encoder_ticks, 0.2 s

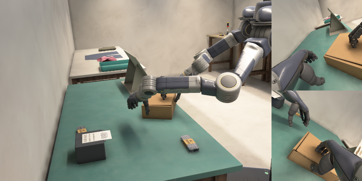R joints -5 58 -82 82 8 -87 84, 503 108 84, 21 0 -98, 98 0 21, 48, tips 15 18 124, 21 80 126, 4 82 125, -13 78 122, -27 78 109. L joints 46 59 -63 51 97 -63 -47, 627 258 82, 0 -36 -93, -79 57 -22, 70, tips 15 -5 125, 21 -90 126, 4 -90 125, -12 -89 122, -27 -89 109. Torso joints 563. Base. Camera 333 1348 533, 27 -92 -30, -96 -26 -7
1991,2702,1113,2987,2137,1055,3009,48,15,18,124,21,80,126,4,82,125,-13,78,122,-27,78,109,2576,2721,1335,2625,3149,1334,1509,70,15,-5,125,21,-90,126,4,-90,125,-12,-89,122,-27,-89,109,563,0,0,2048

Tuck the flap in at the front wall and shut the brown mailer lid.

1989,2699,1130,2967,2173,1064,2988,48,15,18,124,21,80,126,4,80,125,-13,79,122,-28,78,109,2676,2687,1291,2750,3042,1462,1611,64,15,-8,125,21,-85,126,4,-85,125,-12,-85,122,-27,-86,109,564,0,0,2048
